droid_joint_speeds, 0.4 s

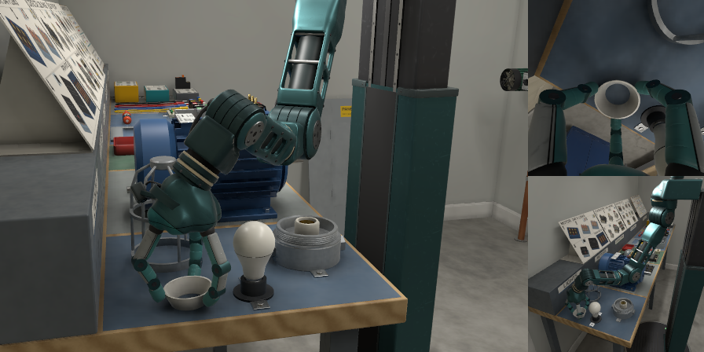R joints -45 27 84 -28 -82 -138, 467 312 24, 0 0 -100, -100 2 0, 64, tips 0 -39 152, 35 20 152, -36 21 152. Torso joints 644. Base. Camera 670 1007 387, -40 -88 -27, -91 41 2

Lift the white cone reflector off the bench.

[0.00, -0.01, -0.01, 0.00, 0.02, 0.00, 0.59, 0.000, 0.000, 0.000, 0.004, 0.004, 0.001, -0.004, 0.002, 0.001, 0.056, 0.000, 0.000, 0.000]
